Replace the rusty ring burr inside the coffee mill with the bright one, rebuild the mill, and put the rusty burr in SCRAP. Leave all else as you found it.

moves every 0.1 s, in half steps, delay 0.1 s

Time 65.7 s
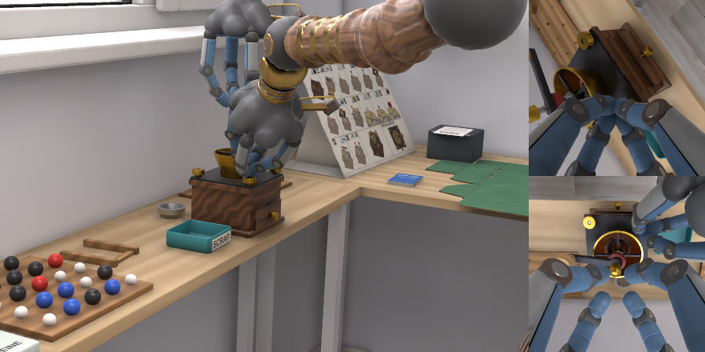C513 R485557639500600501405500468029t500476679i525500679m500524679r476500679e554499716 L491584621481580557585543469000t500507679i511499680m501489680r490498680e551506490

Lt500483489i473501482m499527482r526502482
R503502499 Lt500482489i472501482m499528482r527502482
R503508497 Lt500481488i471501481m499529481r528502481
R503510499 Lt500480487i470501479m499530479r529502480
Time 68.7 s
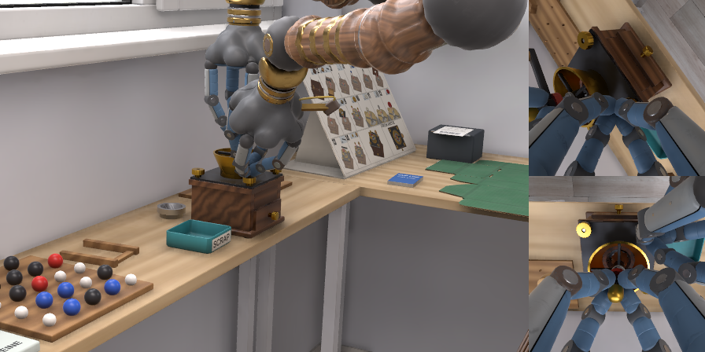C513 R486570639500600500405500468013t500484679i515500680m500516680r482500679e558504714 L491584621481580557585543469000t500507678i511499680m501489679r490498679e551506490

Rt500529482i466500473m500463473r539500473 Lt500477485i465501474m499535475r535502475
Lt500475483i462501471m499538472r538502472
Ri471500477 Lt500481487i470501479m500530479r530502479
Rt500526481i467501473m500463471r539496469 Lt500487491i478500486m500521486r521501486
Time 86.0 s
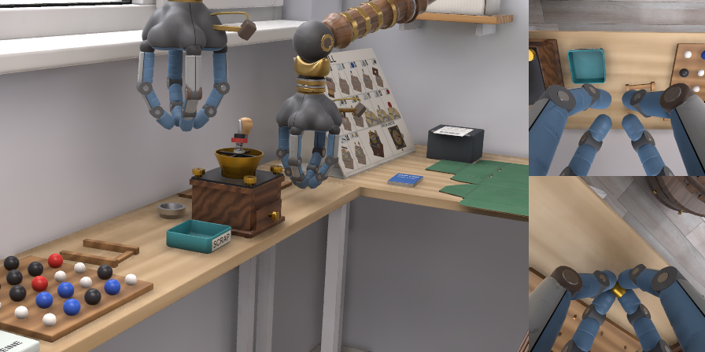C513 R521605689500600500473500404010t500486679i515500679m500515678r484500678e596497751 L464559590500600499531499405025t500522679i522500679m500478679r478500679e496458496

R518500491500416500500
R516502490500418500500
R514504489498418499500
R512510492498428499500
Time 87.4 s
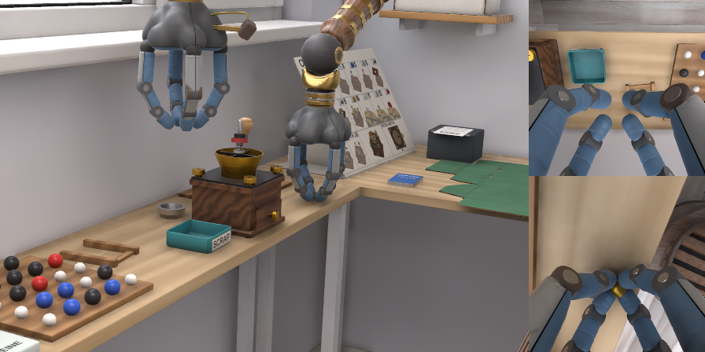C513 R525611686501600500554499416011t500485679i516500679m500516678r483500678e579484755 L464559590500600499531499405025t500522679i522500679m500478679r478500679e496458496

Rt500499500i501500500m500502500r498500500
Rt500499499i502500499m500502499r498500499
Rt500497499i503500499m500503499r497500499
Rt500492500i507500500m500507500r493500500
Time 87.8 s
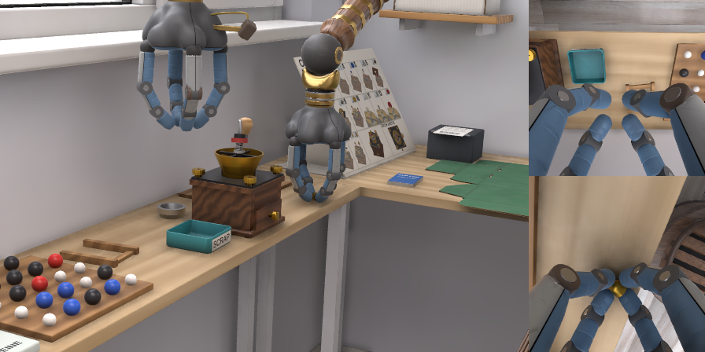C513 R525611686501600500554499416017t500482678i519500678m500518678r480500678e579484755 L464559590500600499531499405025t500522679i522500679m500478679r478500679e496458496

Rm500506501r494500501
Rr497500501
Rt500499500
hold
hold
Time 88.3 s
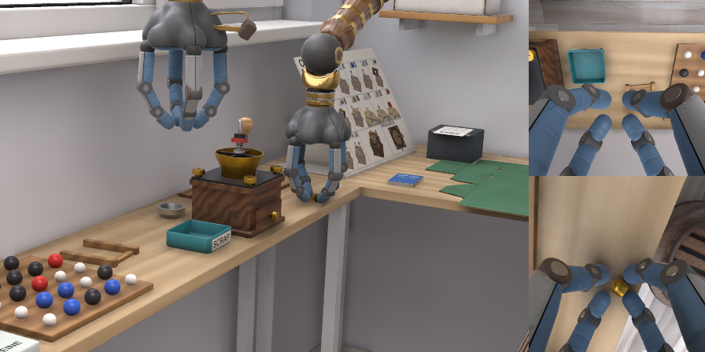C513 R525611686501600500554499416028t500476679i524500679m500523679r476500679e579484755 L464559590500600499531499405025t500522679i522500679m500478679r478500679e496458496

R502484501
R502470501
R503466499r499500500
R503464499500506500500
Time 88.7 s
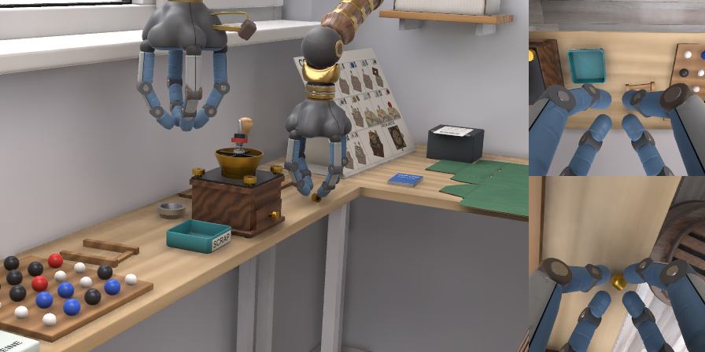C513 R525606686500600500554500416028t500476679i524500679m500524679r476500679e579481756 L464559590500600499531499405025t500522679i522500679m500478679r478500679e496458496

R507456494501534503500
R510450489505566504500
R512452484506582505500
R513456482506584505500
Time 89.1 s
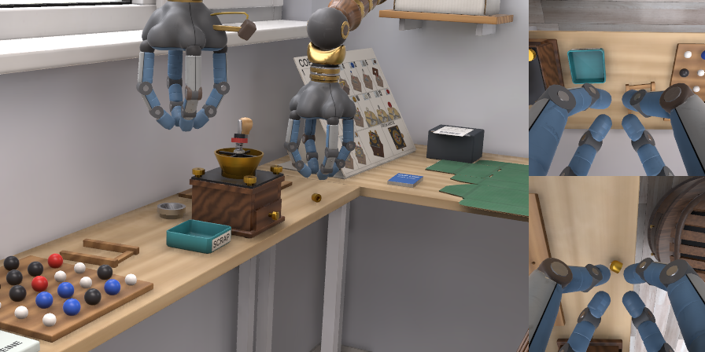C513 R527595683498600503506503400028t500476679i524500679m500524679r475500679e588486757 L464559590500600499531500405025t500522679i522500679m500478679r478500679e496458496

R514462480504584506500
R514466480503584508500
R514468480505584509500
R514472480504584511500
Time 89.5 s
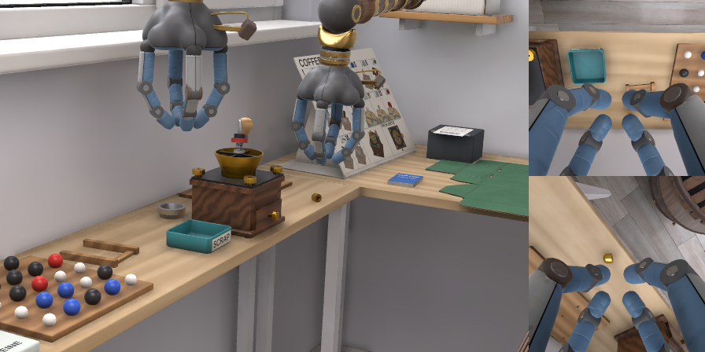C513 R529587679495600508445504417028t500476679i524500679m500524679r475500679e601499751 L464559590500600499531500405025t500522679i522500679m500478679r478500679e496458496

R513476482504584511500
R509482485502578510500
R506490492501548507500
hold
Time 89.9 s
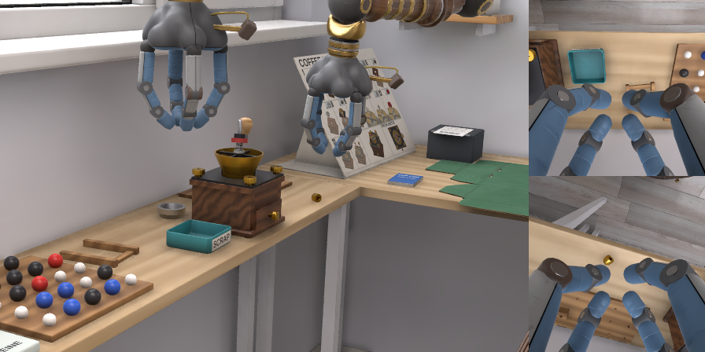C513 R531584677493599511414500450028t500476679i524500679m500524679r475500679e610510741 L464559590500600499531500405025t500522679i522500679m500478679r478500679e496458496

hold
hold
hold
hold
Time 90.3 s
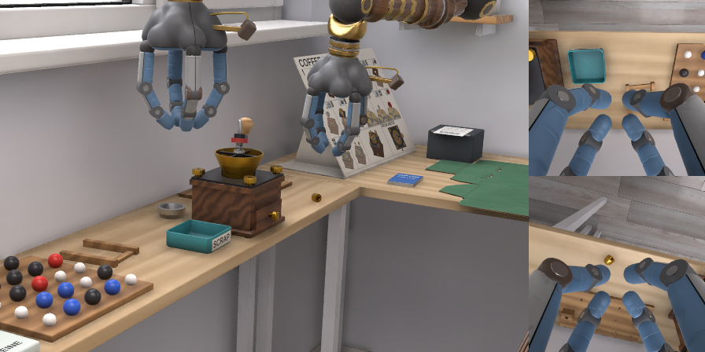C513 R531584677493599511413500450028t500476679i524500679m500524679r475500679e610510741 L464559590500600499531499405025t500522679i522500679m500478679r478500679e496458496

hold
R504500500
hold
hold
hold
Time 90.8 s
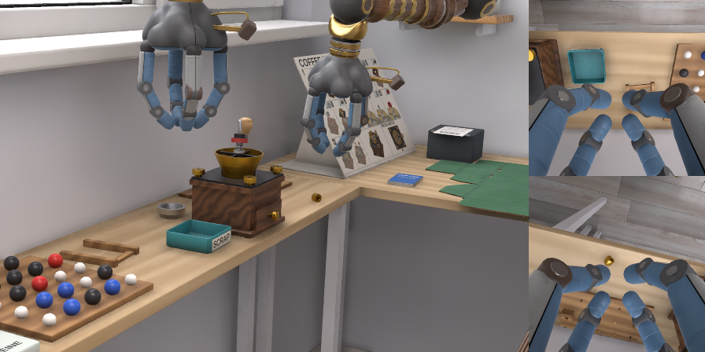C513 R531584677493599511413500450028t500476679i525500679m500524679r475500679e610510741 L464559590500600499531499405025t500522679i522500679m500478679r478500679e496458496

Rt500496502i506500502m500505502r494500502
Rt500475507i532500508m500525507r468500508
Rt500447507i581500502m500556507r419500502
Rt500430501i602500485m500574500r398500485
Rt500441494i591500471m500564493r410500471
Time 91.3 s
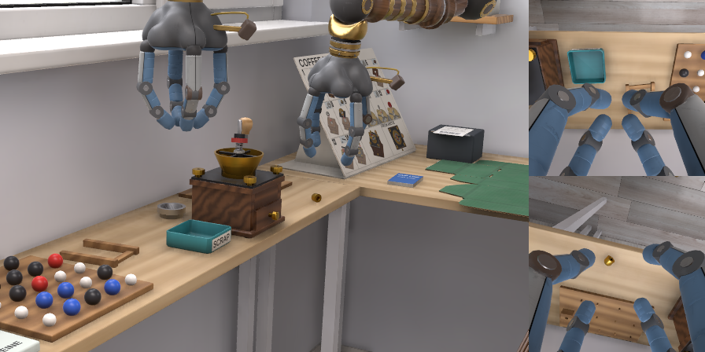C513 R531584677493599511413500450148t500415686i609500680m500583686r391500680e610510741 L464559590500600499531499405025t500522679i522500679m500478679r478500679e496458496

Rt500463492
Rt500482495
Ri508500493r492500494
Rr496500497
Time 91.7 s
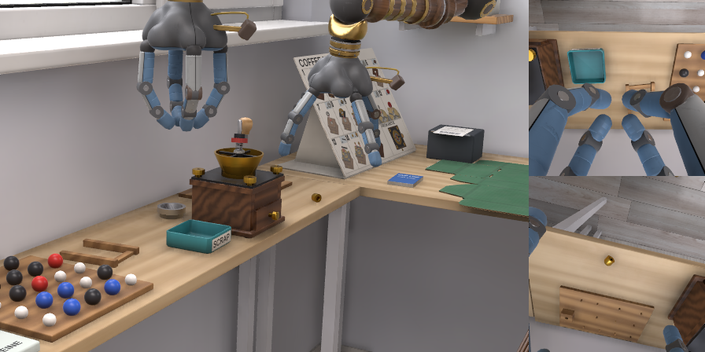C513 R531584677493599511413500450195t500389679i645500659m500609679r356500659e610510741 L464559590500600499531499405025t500522679i522500679m500478679r478500679e496458496

Rt500515500i501500499m500495500
Rt500514500m500489500
Rt500512499m500488500
Rt500506499m500489500
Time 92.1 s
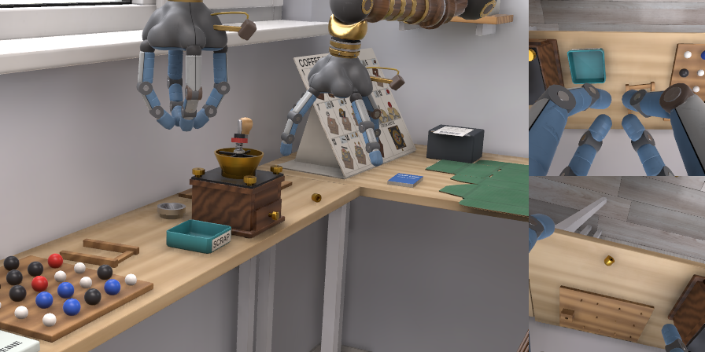C513 R531584677493599511413500450175t500403679i646500658m500598679r354500657e610510741 L464559590500600499531499405025t500522679i522500679m500478679r478500679e496458496

Rt500505500m500488500
Rt500505500m500488500
Rt500505500m500488500
Rt500507500m500488500
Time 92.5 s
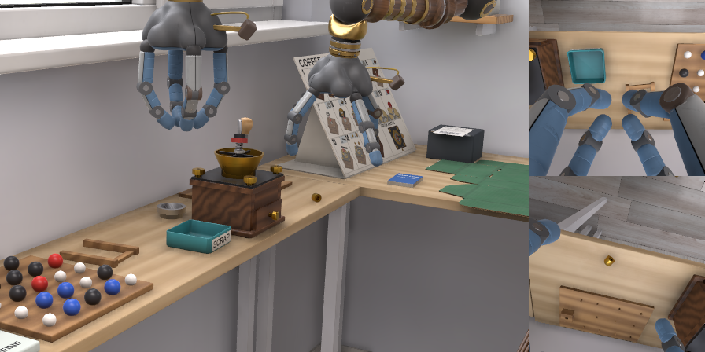C513 R531584677493599511413500450157t500409679i646500658m500585679r354500657e610510741 L464559590500600499531499405025t500522679i522500679m500478679r478500679e496458496

Rt500508500m500488500
Rt500508500m500488500
Rt500508500m500488500
Rt500508500m500488500
